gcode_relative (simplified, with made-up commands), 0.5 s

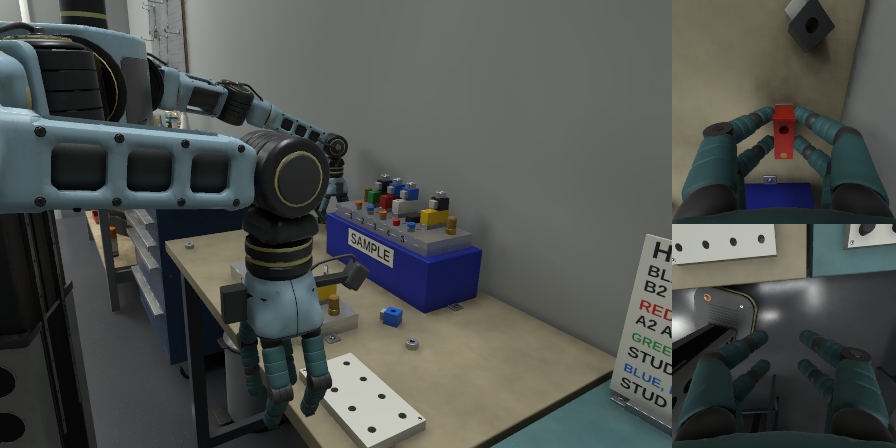R 297 -403 991, 0 0 -100, 27 -96 0, 32, tips 19 -24 131, 19 24 131, -19 24 131, -19 -24 131. L 530 492 888, 0 0 -100, 95 31 0, 17, tips 19 17 130, 19 -17 130, -19 -17 130, -19 17 130. Base. Camera 264 -788 1288, 20 93 -30, 98 -21 2

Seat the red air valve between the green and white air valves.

T1 G91 G1 X0.0 Y0.0 Z0.0 A0.0 B0.0 C0.0 S31.4
T2 G91 G1 X-14.6 Y-17.7 Z11.9 A0.0 B0.1 C-4.4 S1.5
T2 M100 (thumb) 0.0 -3.5 -1.3
T2 M100 (index) 0.0 5.4 -3.0
T2 M100 (middle) 0.0 5.7 -2.7
T2 M100 (ring) 0.0 -5.5 -2.6
